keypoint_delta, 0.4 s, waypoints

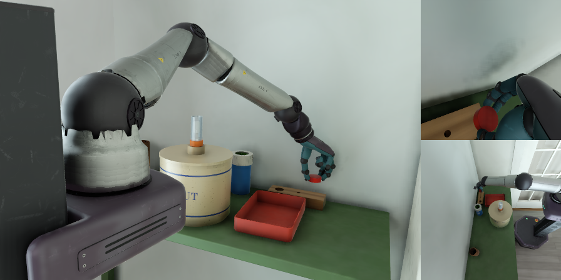R 323 349 1049, 0 100 0, 97 0 26, 32, tips 15 23 124, 24 69 125, 6 70 125, -9 40 59, -21 40 53. Base. Camera 445, 1 23 97, 100 -3 0

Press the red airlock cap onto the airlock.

R422412486516499496482500502t503523494i498487497m500489497r499501498l500501498 B499500500
